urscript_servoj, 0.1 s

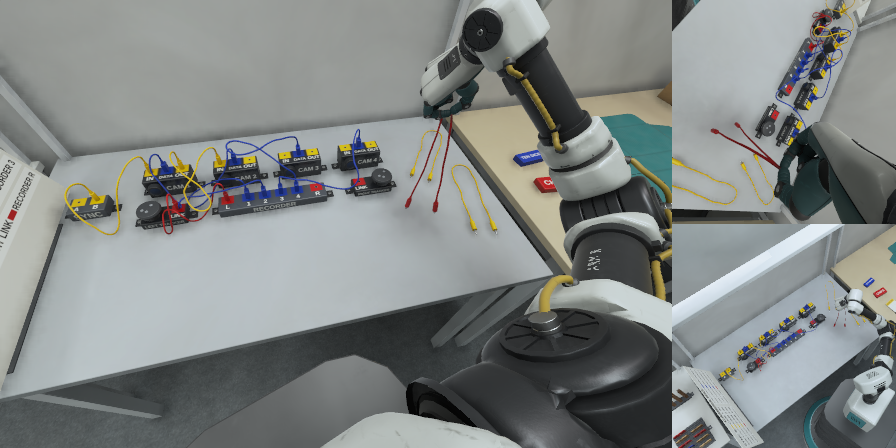R joints 34 67 116 69 -108 -44, 428 -488 1085, 10 -60 -80, 53 71 -47, 0, tips 17 40 108, 19 52 109, 6 45 63, -10 43 56, -22 42 50. Torso joints 311. Base. Head -29 50. Camera 89 -43 1403, 52 -31 -80, -48 -88 3
servoj([0.5965, 1.1704, 2.0217, 1.2069, -1.8783, -0.7704])
rq_move(255)
set_thumb([0.017, 0.040, 0.108])
set_index([0.019, 0.052, 0.109])
set_middle([0.006, 0.045, 0.063])
set_ring([-0.010, 0.043, 0.056])
set_little([-0.022, 0.042, 0.050])
set_torso([0.311])
set_base([0.000, 0.000, 0.0000])
set_head([-0.4993, 0.8669])

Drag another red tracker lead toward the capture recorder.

servoj([0.4991, 1.1498, 2.1469, 1.2050, -1.8486, -0.8524])
set_thumb([0.019, 0.051, 0.102])
set_index([0.021, 0.042, 0.103])
set_middle([0.006, 0.045, 0.062])
set_ring([-0.011, 0.043, 0.056])
set_base([0.000, 0.000, 0.0001])
